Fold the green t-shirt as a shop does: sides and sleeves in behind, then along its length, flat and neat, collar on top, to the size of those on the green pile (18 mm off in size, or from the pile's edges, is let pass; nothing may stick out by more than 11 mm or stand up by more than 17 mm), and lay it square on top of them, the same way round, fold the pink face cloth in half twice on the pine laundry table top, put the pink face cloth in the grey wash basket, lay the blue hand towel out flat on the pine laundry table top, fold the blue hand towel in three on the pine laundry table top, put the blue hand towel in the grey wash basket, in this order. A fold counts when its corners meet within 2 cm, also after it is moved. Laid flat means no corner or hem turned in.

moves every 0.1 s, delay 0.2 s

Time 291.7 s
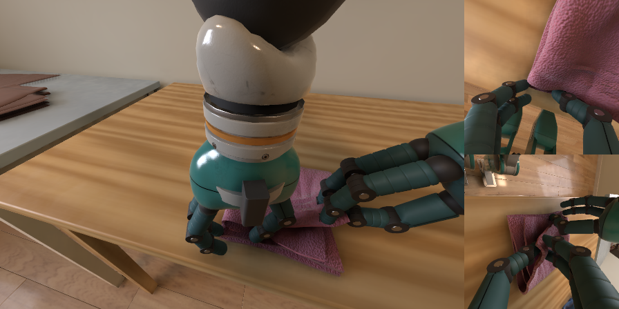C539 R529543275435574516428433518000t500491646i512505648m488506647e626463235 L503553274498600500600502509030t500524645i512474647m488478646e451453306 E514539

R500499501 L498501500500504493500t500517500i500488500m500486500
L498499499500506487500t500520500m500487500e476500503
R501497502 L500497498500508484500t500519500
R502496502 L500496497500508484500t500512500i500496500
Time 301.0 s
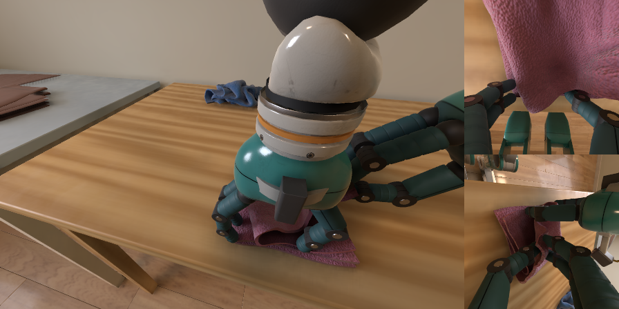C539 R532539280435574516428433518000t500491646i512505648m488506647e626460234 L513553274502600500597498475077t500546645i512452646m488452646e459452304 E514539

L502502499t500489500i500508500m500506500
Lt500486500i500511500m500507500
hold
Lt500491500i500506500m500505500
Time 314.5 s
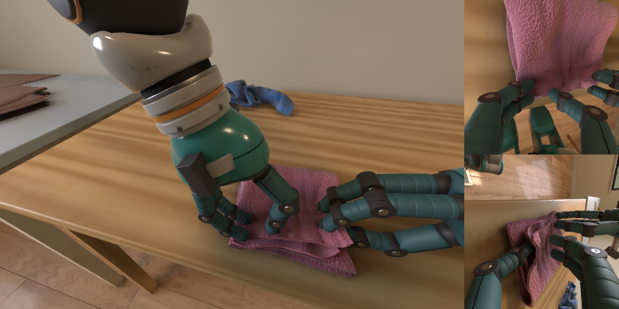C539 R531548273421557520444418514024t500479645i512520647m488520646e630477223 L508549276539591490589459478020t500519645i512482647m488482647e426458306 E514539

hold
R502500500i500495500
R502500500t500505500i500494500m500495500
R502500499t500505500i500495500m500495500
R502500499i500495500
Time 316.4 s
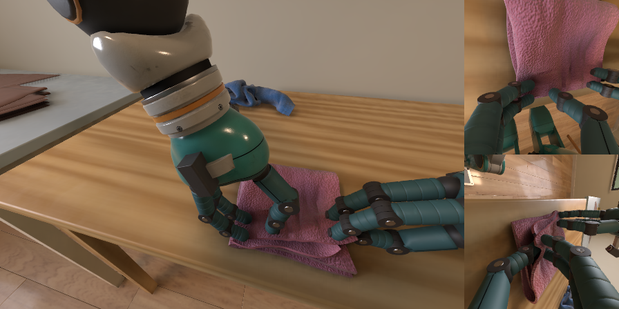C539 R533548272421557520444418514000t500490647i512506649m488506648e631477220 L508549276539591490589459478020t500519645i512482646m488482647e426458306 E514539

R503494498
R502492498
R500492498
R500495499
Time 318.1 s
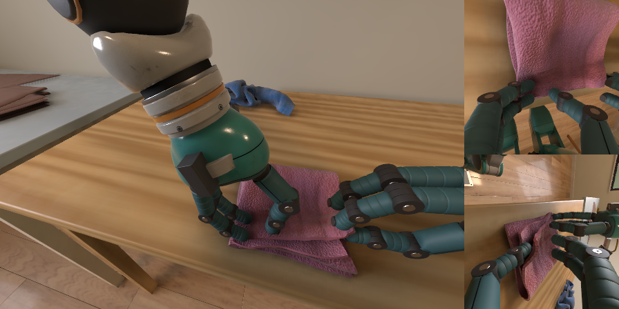C539 R532544271421557520444418514028t500477645i512522647m488522647e631474220 L508549276539591490589459478020t500519645i512482646m488482647e426458306 E514539

R502498499 Li500497501m500498501
R507500498e502497494
R510502497 Li500497501
R511503497
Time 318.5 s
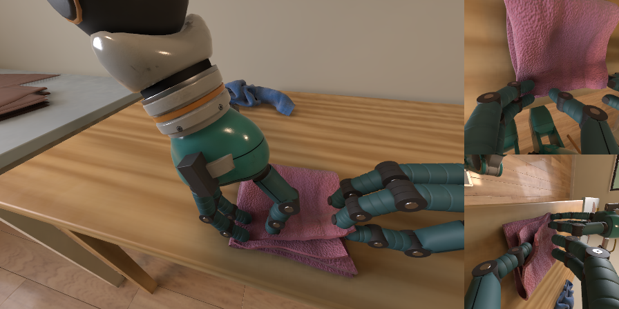C539 R533543271421557520444418514028t500477646i512522647m488522647e632473219 L508549276539591490589459478020t500519645i512482646m488482647e426458306 E514539

R509504498
R505505499
R502507500
R500509500 Lm500498500
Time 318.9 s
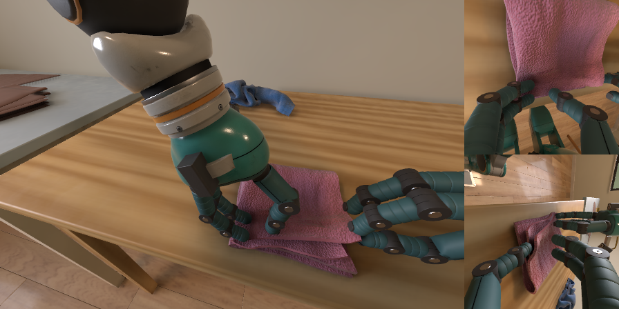C539 R537545270421557520444418514028t500477646i512522647m488522647e633474215 L508550276539591490589459478020t500519645i512482646m488482647e426458306 E514539

R500509500
R500507499 Li500497502
R500504499
R500502500
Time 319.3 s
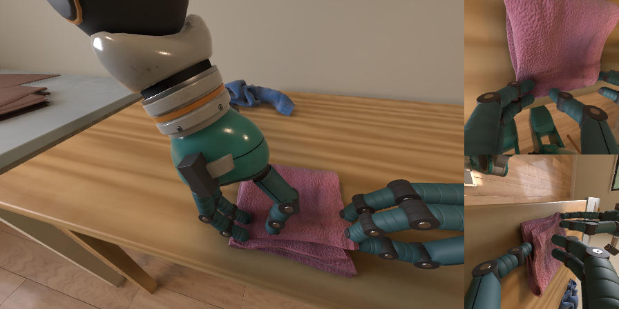C539 R537548270421557520445418514028t500477646i512522647m488522647e632477215 L508550276539591490589459478020t500519645i512482646m488482647e426458306 E514539

Li500498501
hold
hold
R499500501499500497500
R499500501499500495500
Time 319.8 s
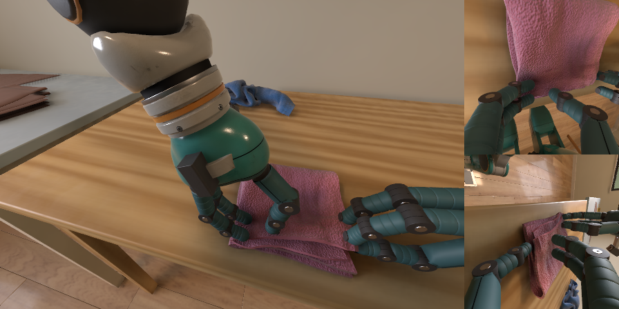C539 R537549270421557520444418514028t500477646i512522647m488522647e632477215 L508550276539591490589459478020t500519645i512482647m488482647e426458306 E514539

R498499501498500492500
R497499501497500489500 Li500497500
R496499501496500487500 Lm500497500
R496500501495500486500e490483526
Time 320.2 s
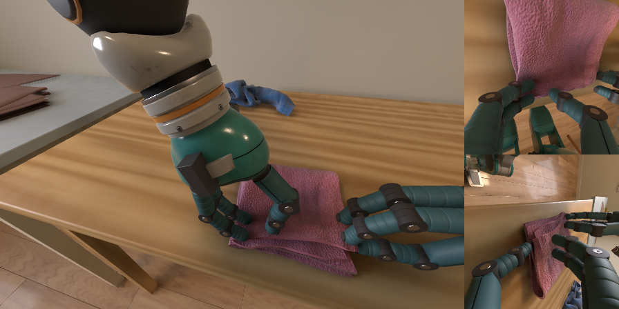C539 R536549270428567518435426516028t500477646i512522647m488522647e630468224 L508549276539591490589460478020t500519645i512482647m488482647e426458306 E514539

R497501502496500486500
R497502502496500485500
R496501502496500485500
R496501502496501485500 Lm500498501
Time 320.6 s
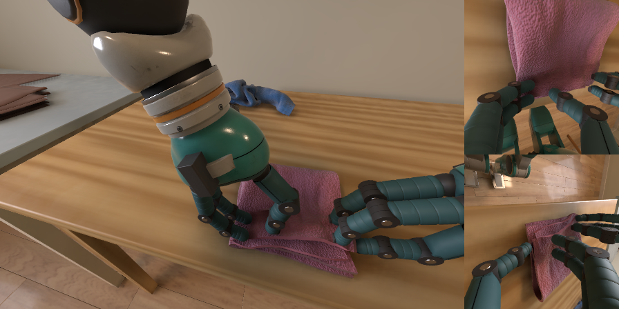C539 R535550271444582514420443520028t500477646i512522647m488522647e626464234 L508549276539591490589459478020t500519645i512482646m488482646e426457306 E514539

R496501502496501485500
R497502502496500484500
R497503501496500484500
R496502501496500485500 Li500498501m500498501
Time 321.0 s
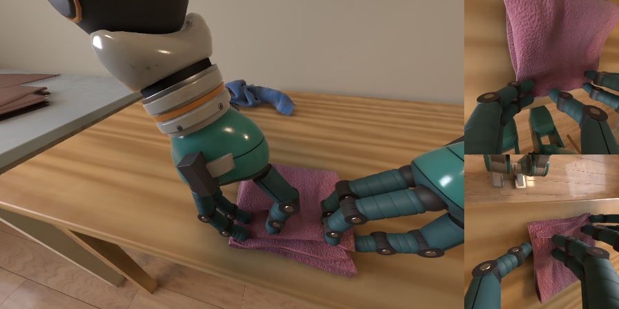C539 R534551271465593509409464523028t500477646i512522647m488522647e619463246 L508549276539591490589459478020t500519645i512482646m488482646e426457306 E514539

R497502501496500486500
R498502501497500488500
R498502501497500490500
R498502501498500493500 Lm500498501
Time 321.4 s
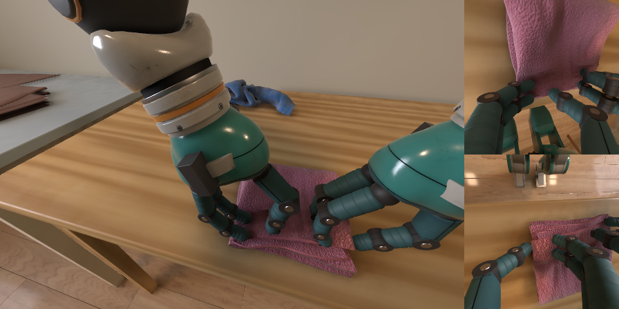C539 R534552272484599504404483524028t500477646i512522647m488522647e609462257 L508549276539591490589459478020t500519645i512482646m488482646e426457306 E514539

R499501500499500496500
R500501500
hold
Lm500498501
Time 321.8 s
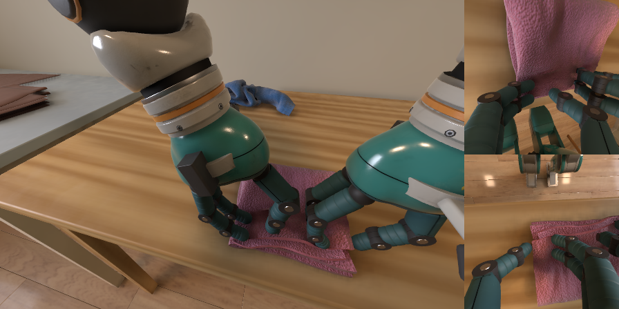C539 R533552272493600502403492524028t500477646i512522647m488522646e605461260 L508549276539591490589459478020t500519645i512482646m488482647e426457306 E514539

R500501500500501501500t500503500i500497500m500497500
R500501500501503503500t500505500i500495500m500495500e504499496
R499502500502505505500
R499502499502507506500t500502499i500498499m500498499
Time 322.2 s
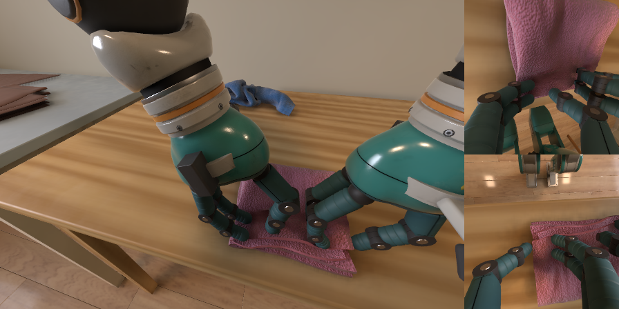C539 R533552272490599503404489527022t500480646i512520647m488520647e606462260 L508549276539591490589459478020t500519645i512482646m488482647e426458306 E514539

R498501499501507505500t500506498i500496499m500495499
R498501499501506504500t500509497i500494498m500493498
R498501500501505503500i500494499 Li500498501
hold
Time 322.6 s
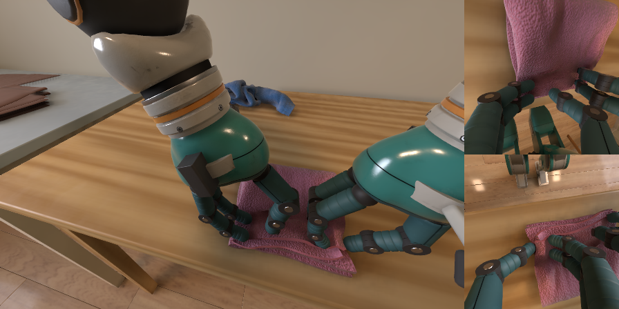C539 R532552271483598507408482536012t500486644i512515645m488516646e609463257 L508550276539591490589459478020t500519645i512482647m488482647e426458306 E514539

Rm500496499
Rt500502500i500498500m500498500
Rt500501500i500499500m500499500
Rt500500501
Li500497501
hold
R499501500t500505498i500496499m500496499
R498500501499500499500t500509496i500494498m500493498
R497500501t500509496i500493498
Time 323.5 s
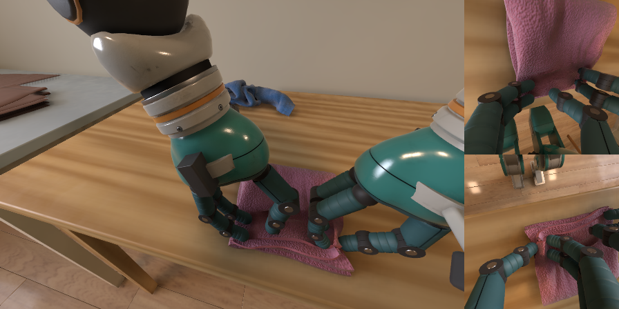C539 R532552272483598507409481537011t500486645i512514646m488514646e610464256 L508550276539591490589459478020t500519645i512482647m488482647e426458306 E514539

R497500501
R498500501
R498500501501500501500m500495499
R498500501
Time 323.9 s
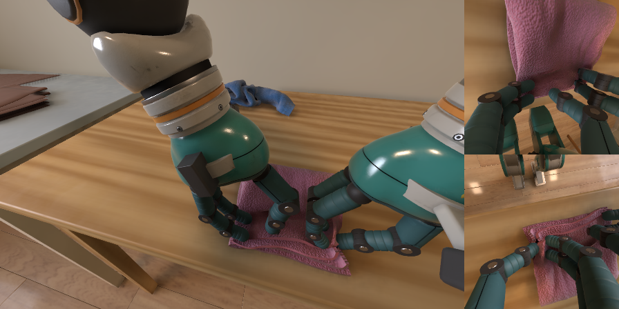C539 R531552272484598506409483537007t500488644i512512645m488511645e608464257 L508550276539591490589459478020t500519645i512482647m488482647e426458306 E514539

R498501501t500508497i500495499
R499501501
hold
Ri500494498
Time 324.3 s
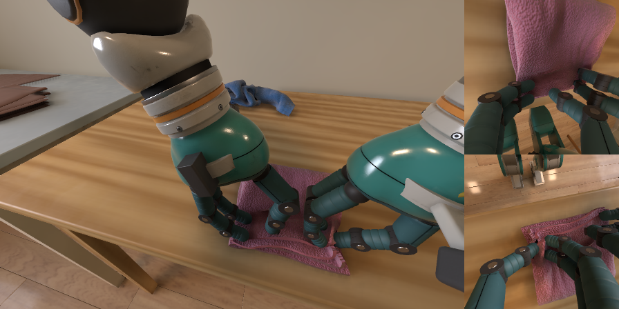C539 R530552272483598507409481537005t500489644i512512645m488510645e608464258 L508550276539591490589459478020t500519645i512482647m488482647e426458306 E514539

Lm500499500
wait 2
R502496500500500501500
R504492499501500503500 Lm500498501
R505493498503498506500
R505496498504497509500m500496498
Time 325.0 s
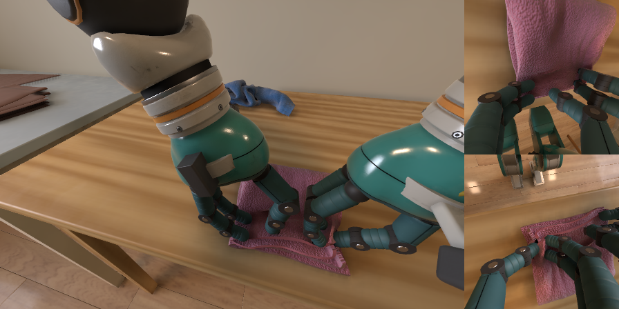C539 R531551272482598507409480537005t500489644i512512645m488510645e610463256 L508550276539591490589459478020t500519645i512482647m488482646e426458306 E514539

R505498498504497510500t500507497
R505498497503497510500m500495498
R504499498503497509500
R503500499503498507500
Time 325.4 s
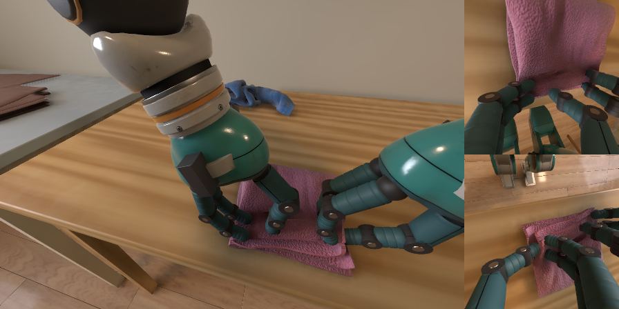C539 R532549271468594511411466532004t500490644i512511645m488510645e618463246 L508549276539591490589459478020t500519645i512482647m488482647e426458306 E514539

Ri500494499
R501500499500500501500
Lm500498500
Rt500506498
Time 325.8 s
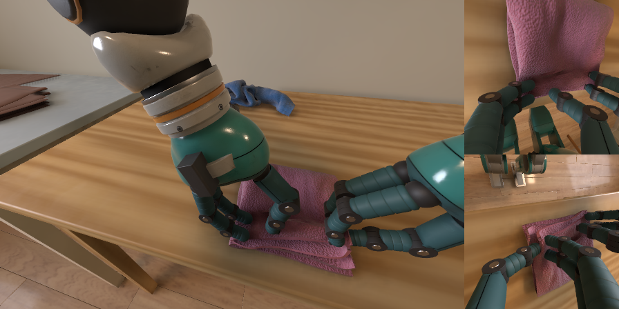C539 R533549271460591514414458528003t500491644i512511645m488510645e621464242 L508549276539591490589459478020t500519645i512482647m488482647e426458306 E514539

Rt500506498i500494498
R500500499m500495499
R499499496t500506497i500493497
R499498493500500501500t500507497 Li500496501
R499498492501500502500m500495498
